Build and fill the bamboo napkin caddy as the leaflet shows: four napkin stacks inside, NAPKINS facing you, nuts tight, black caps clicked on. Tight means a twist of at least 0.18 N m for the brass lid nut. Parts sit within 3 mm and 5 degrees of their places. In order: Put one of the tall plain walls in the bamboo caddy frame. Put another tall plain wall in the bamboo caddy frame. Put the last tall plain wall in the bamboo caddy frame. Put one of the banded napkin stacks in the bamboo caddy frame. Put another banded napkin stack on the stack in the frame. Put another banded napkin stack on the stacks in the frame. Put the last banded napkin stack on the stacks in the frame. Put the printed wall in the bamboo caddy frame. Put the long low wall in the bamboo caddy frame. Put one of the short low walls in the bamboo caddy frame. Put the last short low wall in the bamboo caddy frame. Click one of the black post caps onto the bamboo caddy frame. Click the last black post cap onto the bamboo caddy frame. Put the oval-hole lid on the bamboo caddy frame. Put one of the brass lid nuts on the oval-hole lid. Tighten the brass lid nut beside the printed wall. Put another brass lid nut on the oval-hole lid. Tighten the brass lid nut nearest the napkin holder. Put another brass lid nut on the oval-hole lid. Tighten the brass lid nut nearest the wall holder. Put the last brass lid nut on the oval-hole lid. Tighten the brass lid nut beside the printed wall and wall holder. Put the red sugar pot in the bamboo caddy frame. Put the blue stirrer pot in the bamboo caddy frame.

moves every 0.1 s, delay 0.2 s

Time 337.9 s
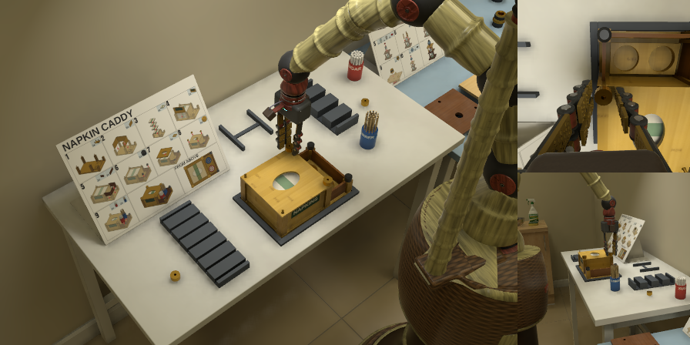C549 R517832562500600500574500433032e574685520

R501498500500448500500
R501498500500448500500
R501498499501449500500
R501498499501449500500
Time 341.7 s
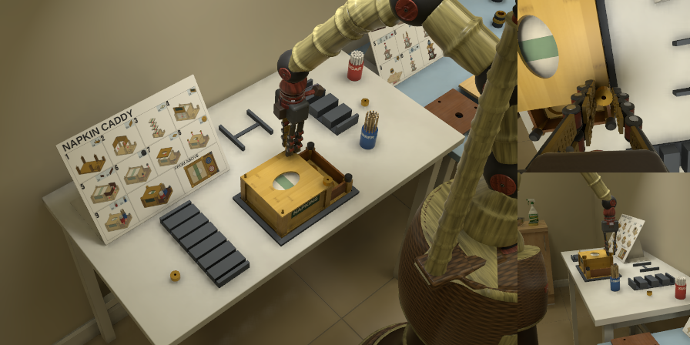C549 R516832562500600499456501590023e574685521

R502499499500553500500
R502499499500553500500
R502499499500552500500
R502499499500552500500
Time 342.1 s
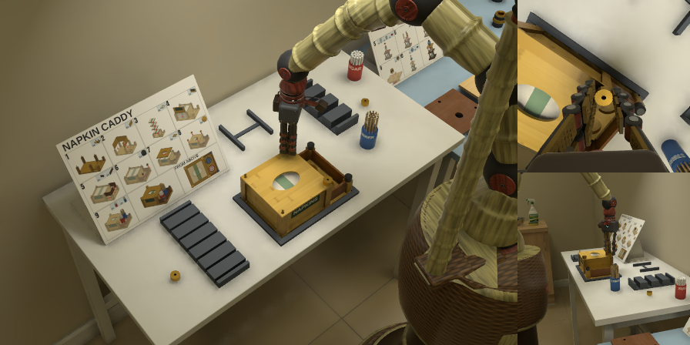C549 R516832562500600499533500594023e574685521

R502499499500553500500
R502499499500553500500
R502499499500553500500
R502499499500552500500
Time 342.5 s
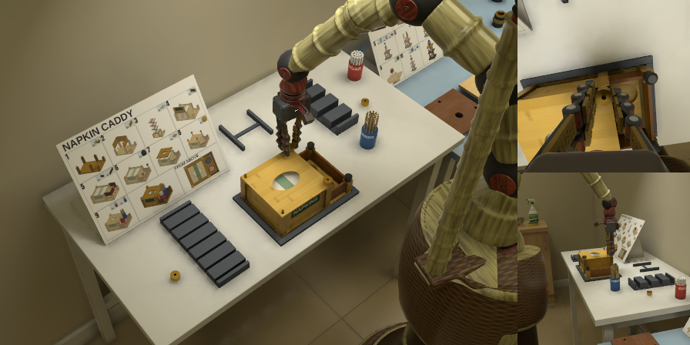C549 R517832563501600500590500543023e574685521

R502499499500552500500
R502499499500553500500
R502499498500553500500
R501499498500553501500
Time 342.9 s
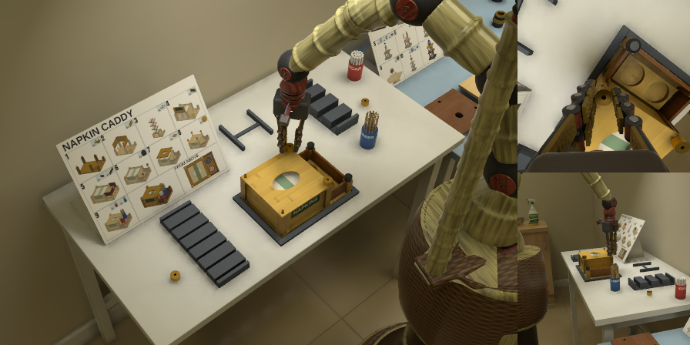C549 R517832563501600499594499467023e574685521

R501499498500552501500
R501499499500552500500
R501499499500553500500
R501499499500553501500
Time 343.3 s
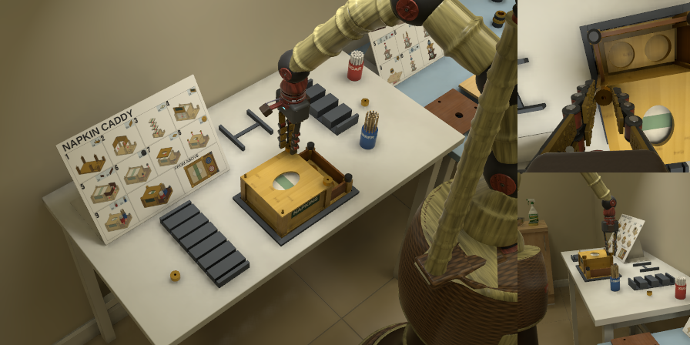C549 R517832562500600500543499410023e574685520

R501499499500552501500
R501499499500541500500
R501499499500520500500
hold
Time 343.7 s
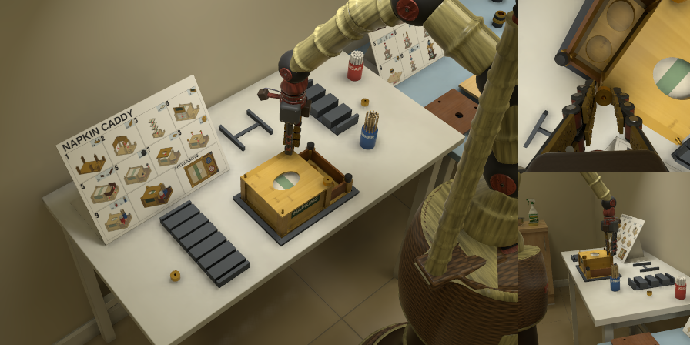C549 R517832562500600500468500405023e574685520

hold
R501499499500496500510
R501499499500489500509
R501499499500472500500
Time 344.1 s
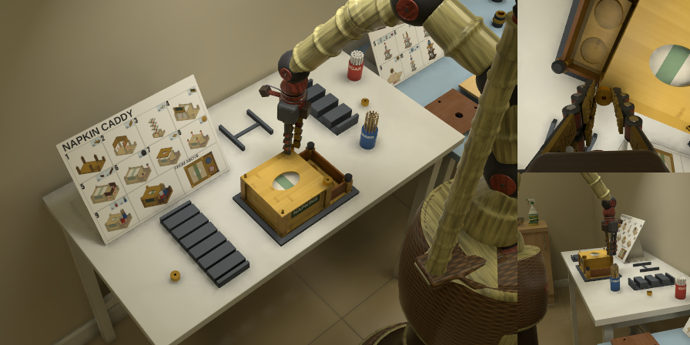C549 R517832562500600500459500409023e574685520

R501498500500456500500
R501497500500449500500
R501498500500448500500
R501498500500448500500
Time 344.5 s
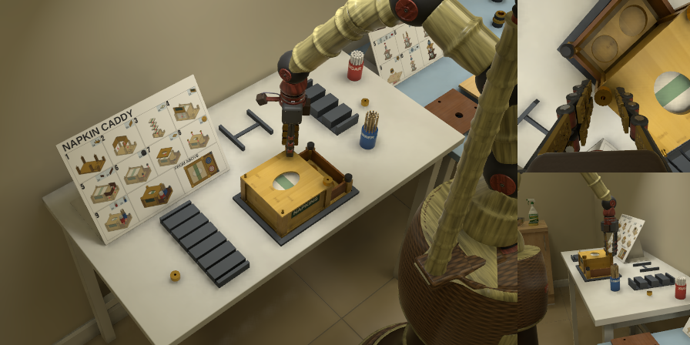C549 R517832562501600500506500400032e574685520

R501498500500449500500
R501498500500449500500
R501498500500448500500
R501498499500448500500
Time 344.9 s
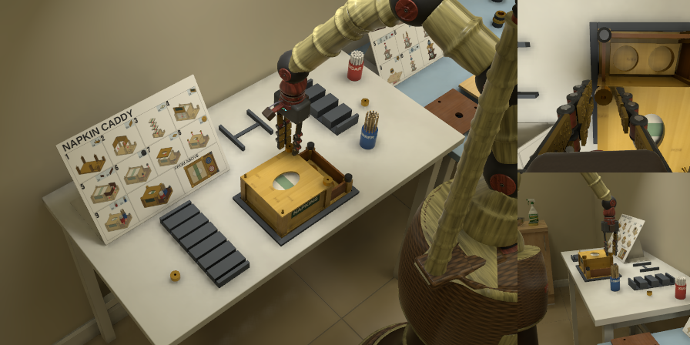C549 R517832562501600500574499433032e574685520

R502498499500448500500
R502498499500448500500
R501498500500448500500
R501498500500448500500
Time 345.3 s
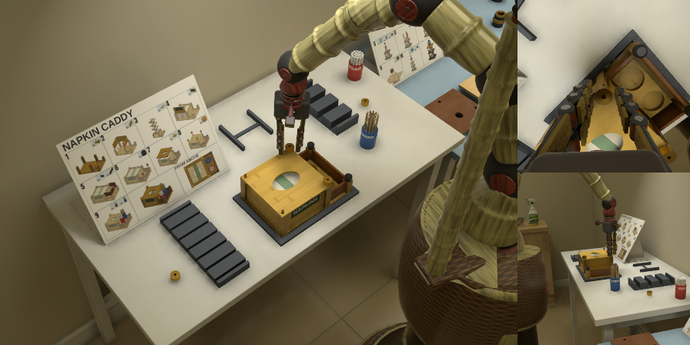C549 R517832562501600500600499504032e574685520

R501498500500449500500
R501498499500449500500
R501498499500448500500
R501498499500448500500
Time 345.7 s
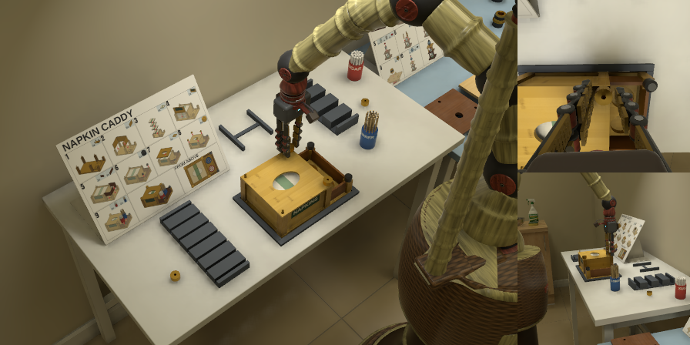C549 R517832562500600500568500573032e574685520

R501498499500448500500
R501498499500448500500
R501498499500448500500
R502498499500449500500
